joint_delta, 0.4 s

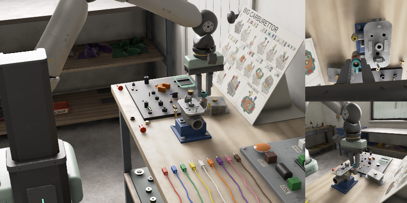R joints 77 26 -14 94 7 61 87, 64 -527 973, 1 0 -100, 0 100 0, 20. Torso joints 463. Camera -1285 -23 1649, 87 -22 -44, -26 -96 -3

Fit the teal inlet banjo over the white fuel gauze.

R501503500501501496498497
